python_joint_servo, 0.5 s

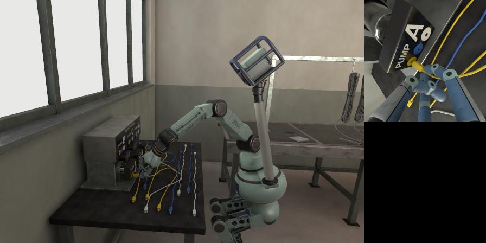R joints -40 32 73 -44 43 -115, 607 370 47, 56 0 -83, -83 0 -56, 14, tips 0 29 102, 9 2 146, -7 2 146. Torso joints 45. Base. Camera 343 1421 599, 5 -97 -24, -100 -6 3
arm.servo_j([-0.699, 0.560, 1.278, -0.768, 0.756, -2.015])
arm.gripper.move(0.014)
arm.move_thumb(0.000, 0.029, 0.102)
arm.move_index(0.009, 0.002, 0.146)
arm.move_middle(-0.007, 0.002, 0.146)
torso.move(0.045)
base.move(0.000, 0.000, 0.000)

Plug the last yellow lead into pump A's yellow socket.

arm.servo_j([-0.687, 0.596, 1.203, -0.736, 0.776, -2.064])
arm.gripper.move(0.011)
arm.move_index(0.000, 0.002, 0.142)
arm.move_middle(-0.001, 0.002, 0.143)
